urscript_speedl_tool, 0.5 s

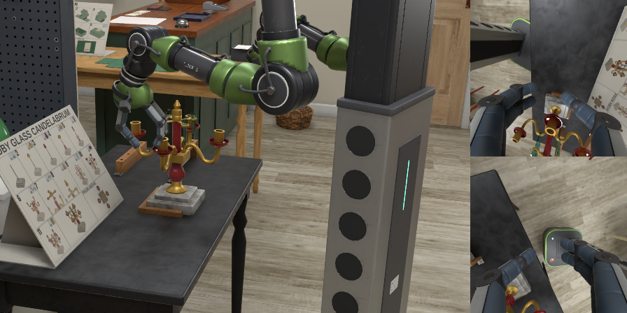R 114 483 1956, 23 97 -2, 86 -21 -46, 37, tips 0 -28 145, 12 26 146, -12 26 147. L -188 485 1546, 25 96 10, -95 23 22, 37, tips 0 28 146, 12 -26 146, -12 -26 146. Base. Camera 1491, 1 32 95, 100 -3 0

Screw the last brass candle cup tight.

speedl(in_tool([0.030, 0.006, 0.007, -0.01, 0.02, 0.08]), a=5) # right
rq_move(180) # right
set_thumb([0.000, 0.000, 0.000]) # right
set_index([0.000, 0.000, 0.000]) # right
set_middle([0.000, 0.000, 0.000]) # right
speedl(in_tool([0.000, 0.000, 0.000, 0.00, 0.00, 0.00]), a=5) # left
rq_move(180) # left
set_thumb([0.000, 0.000, 0.000]) # left
set_index([0.000, 0.000, 0.000]) # left
set_middle([0.000, 0.000, 0.000]) # left
set_base([0.000, 0.000, 0.000])
